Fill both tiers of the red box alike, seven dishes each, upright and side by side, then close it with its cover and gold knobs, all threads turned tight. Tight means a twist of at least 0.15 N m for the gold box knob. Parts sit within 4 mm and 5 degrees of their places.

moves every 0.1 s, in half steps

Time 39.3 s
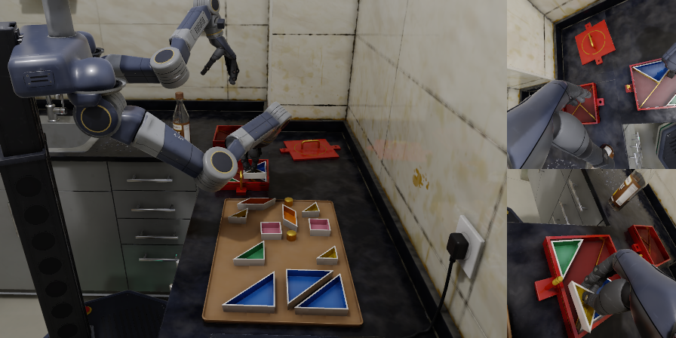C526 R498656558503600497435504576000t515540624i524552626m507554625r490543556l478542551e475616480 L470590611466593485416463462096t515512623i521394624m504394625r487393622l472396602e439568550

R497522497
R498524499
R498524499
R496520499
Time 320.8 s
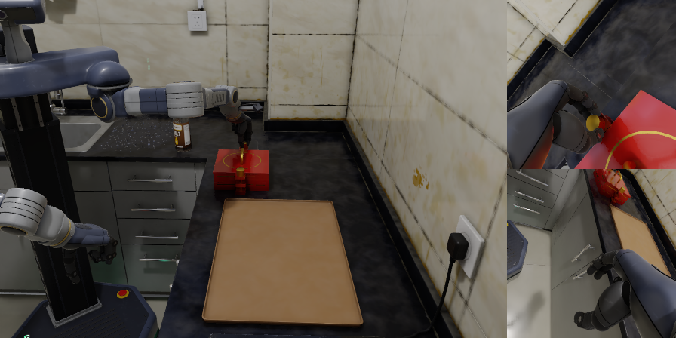C526 R412648426500600500555500584062t515508624i524585625m507585625r490540566l479539560e326608412 L492648600500600499458499409017t516470624i524439625m506437625r491459558l479460553e456576507

L493498502500562500500t498485496i498508498r499499499l500499499e514484528
L493498502500566500500e524534523
L495496502501570498500e531562527
L495498502501580498500r500499499l500499499
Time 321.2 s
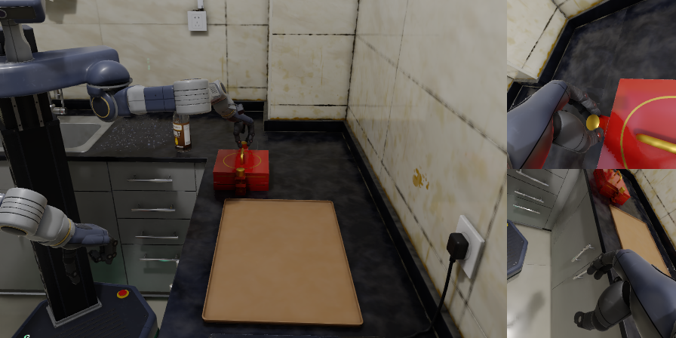C526 R412648426500600500555500584062t515508624i524585625m507585625r490540566l479539560e326607412 L492648600499600500420499440017t516470624i524438626m506437625r490459557l478459552e460580513

L495498502501596498500
L494496504498606499500
L496498505498608499500e530506605
L497498503498608499500e518494601
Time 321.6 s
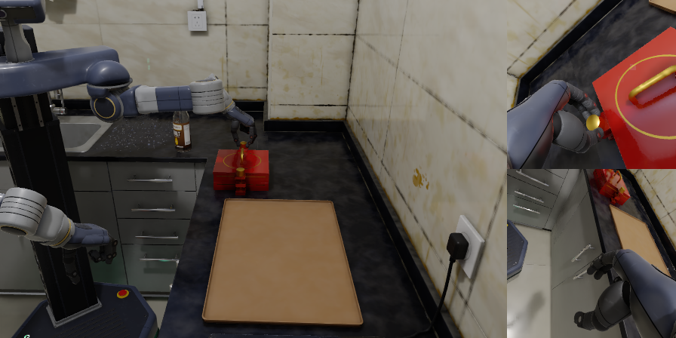C526 R412648426500600500555500584062t515508624i524585625m507585625r490540566l479539560e326608412 L491648600499600500401499511017t516470624i524439626m506437625r490458556l478458551e468583533

L497496503498608499500
L497496503498596499500e505506578
L495498502498578499500e498484561
L497496503498548499500e495476539
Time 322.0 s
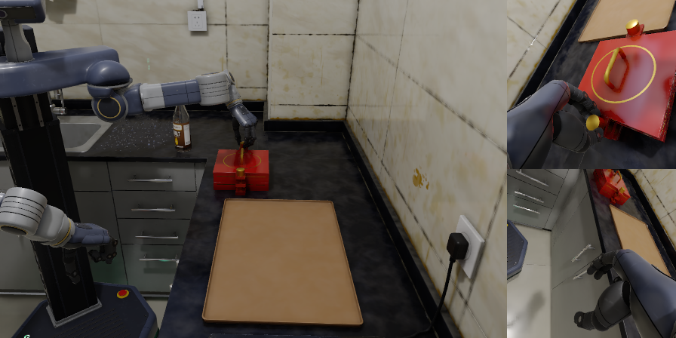C526 R412647426500600500555500584062t515508624i524585625m507585625r490540566l479539560e326607412 L491648600500600500431500573017t516470624i524439626m506437625r490458556l478458551e469582550

L497496503498520499500
Lt497485495r500499499
L497496503500500500500
Lt497486495i499508497m500507497r500499500
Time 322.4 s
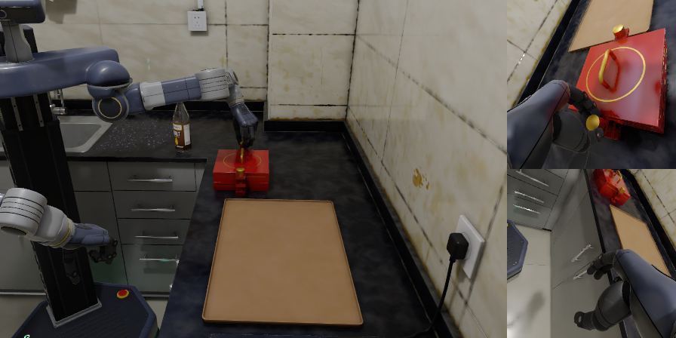C526 R412648426500600500555500584062t515508624i524585625m507585625r490540566l479539560e326608412 L491648600500600500438500578017t515470624i524438626m506437625r490457556l478458551e469580552

L497496503500498500500t499494499i500504499m500503499
L497498503500496500500t500501500i500499500m499500500r500501500
L497498501500478500500t500502500i499498500m500499500
L497498501500454500500t500503500i499497500m500498500
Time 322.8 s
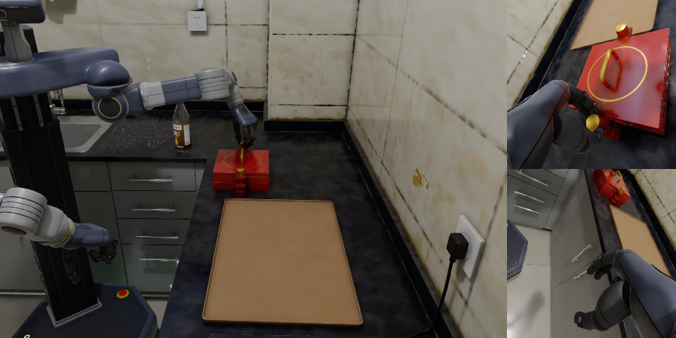C526 R412647426500600500555500584062t515508624i524585625m507585625r490540566l479539560e326608412 L491648600500600500433500574020t515471624i524437626m506435626r490458556l478458551e469580551

L497498501500432500500t500504500i500497500m500497500
L497498501499414502500i500497500m500497500e498500432
L498498499500404500500t500501500
L498498499502404501500i500498500r500500501l500500501
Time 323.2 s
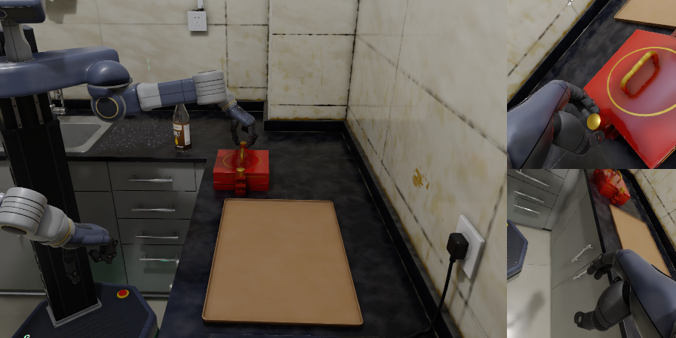C526 R412647426500600500555500584062t515508624i524585625m507585625r490540566l479539560e326608412 L491648600500600499402500522027t515475624i524433626m506432626r490458556l478458551e468579538

L498498499502404501500r500500503l500501501e477494401
L498498499500404500500m500500499r500501503l501502505
L498498499500408500500i500500499r500501506l501502506e465500404
L498498499502414501500l500501504
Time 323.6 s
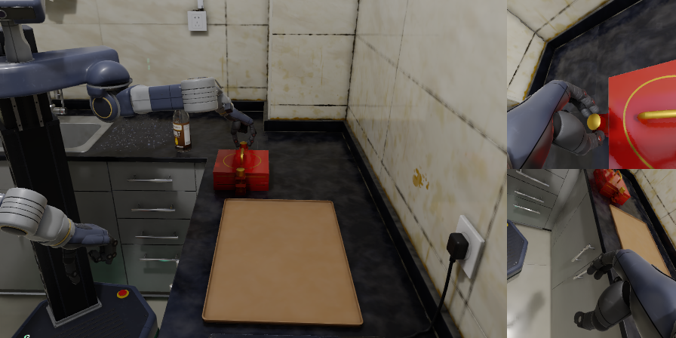C526 R412648426500600500555500584062t515508624i524585625m507585625r490540566l479539560e326607412 L491648600500600499412500452028t515474624i524432626m506432625r490459560l479460555e462579518

L498498499502420501500l500500503e466504433
L500498500502428501500r500500502
L502498501502434501500r500500502
L499500502502436501500r500500502l500500501
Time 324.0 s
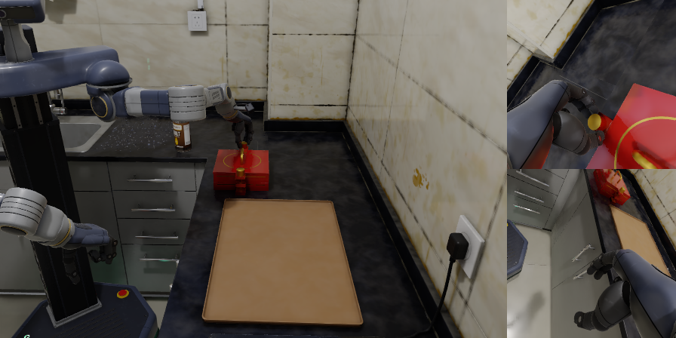C526 R412648426500600500555500584062t515508624i524585625m507585625r490540566l479539560e326607412 L491648600500600500451500413028t515474624i524432625m506432625r490459564l478460558e456582506

L499500502500438500500r500500502
L500500500500448500500l500501501
L497498501500472500500r500501501
L497498501500492500500
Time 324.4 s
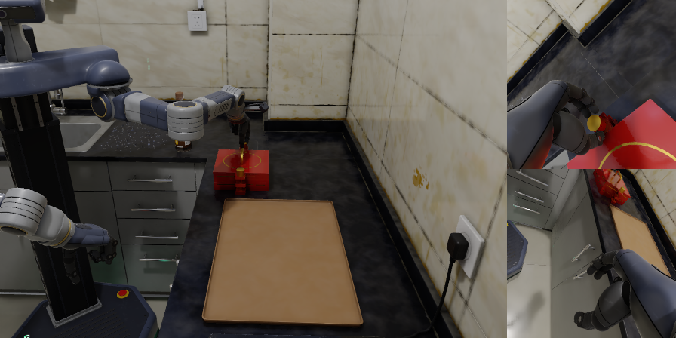C526 R412648426500600500555500584062t515508624i524585625m507585625r490540566l479539560e326607412 L491648600500600500485500401028t515474624i524432625m506432625r490459566l478461559e455591503

hold
Ll501500500
Lt500495500i500504500m500504500
hold
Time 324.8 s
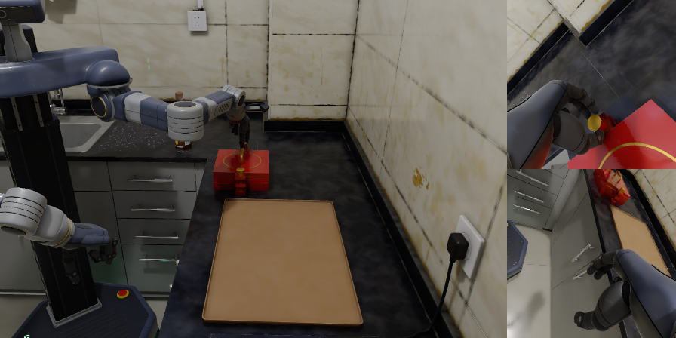C526 R412648426500600500555500584062t515508624i524585625m507585625r490540566l479539560e326607412 L491648600500600500485500401024t515473625i524434625m506434625r490460566l479461559e455591503

Lt499500500i500504500m500504500
Li500504500m500505500
Li500504500
Li500504500m500505500
